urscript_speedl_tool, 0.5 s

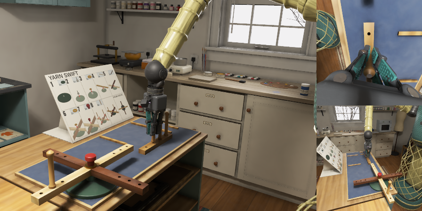R 0 439 1146, 0 100 0, -66 0 75, 8. Base. Camera 525, 1 28 96, 100 -4 0

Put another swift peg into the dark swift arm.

speedl(in_tool([0.091, 0.008, -0.108, 0.00, 0.00, 0.00]), a=5)
rq_move(255)
set_base([0.000, 0.000, 0.000])
